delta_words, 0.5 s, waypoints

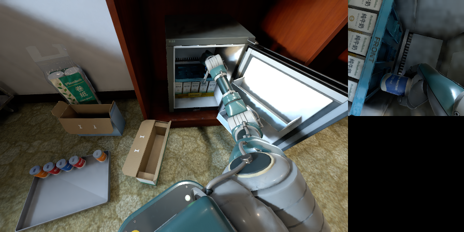R 234 420 763, 61 45 65, -71 -5 70, 46, tips 15 16 125, 24 78 126, 6 77 125, -10 43 56, -22 42 51. Base. Head -32 52. Camera 829, 0 79 61, 100 0 0

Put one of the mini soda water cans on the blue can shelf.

R down 5 away 64 tipaway 0 close 15t501512498i499492499m499495499r500500500l501499500 B500500500 E501500
